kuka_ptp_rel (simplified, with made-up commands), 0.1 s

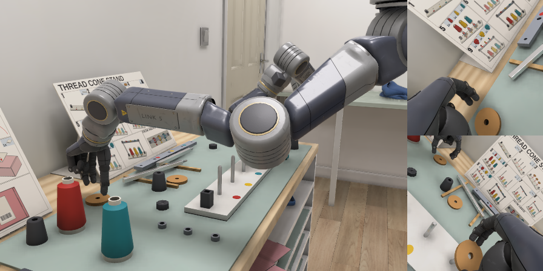R joints 15 60 -80 109 28 -96 66, 430 27 110, 0 0 -100, 97 22 0, 47, tips 15 12 125, 23 73 125, 6 73 125, -10 43 56, -22 42 51. L joints 38 63 -53 45 66 -61 -35, 676 321 48, 1 -1 -100, -90 45 -1, 60, tips 15 -9 124, 24 -85 126, 7 -85 125, -10 -40 66, -21 -39 59. Torso joints 570. Base. Camera 117 961 372, 40 -88 -25, -91 -42 0

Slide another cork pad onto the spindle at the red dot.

R: PTP_REL {A1 0.10, A2 -0.44, A3 -0.47, A4 -0.23, A5 -0.52, A6 0.47, A7 0.05}
R: GRIP(31.7)
L: PTP_REL {A1 -0.54, A2 -0.50, A3 0.16, A4 -1.15, A5 0.00, A6 0.92, A7 -0.86}
L: GRIP(60.4)
